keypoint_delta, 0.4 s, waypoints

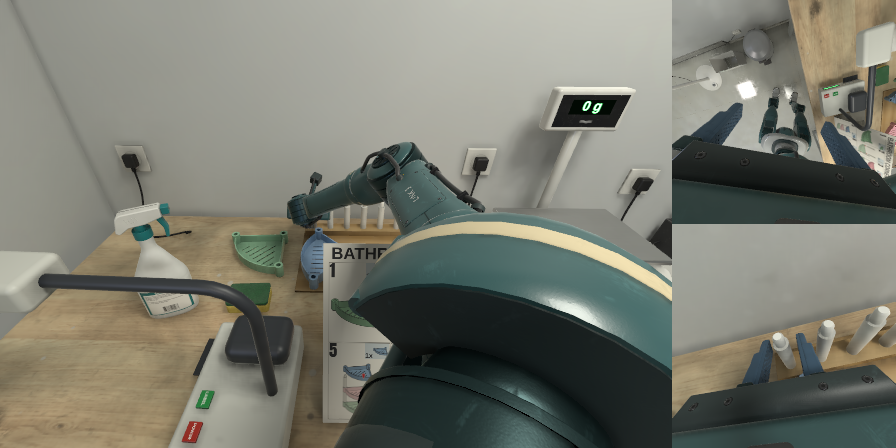R -67 487 778, 4 54 84, 100 1 -6, 34. L -374 51 17, 0 100 0, 52 0 85, 110. Base. Head -58 34. Camera 568, 0 57 82, 100 0 0

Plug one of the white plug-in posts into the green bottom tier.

R500500500533500498467500502 L500500500 E501500
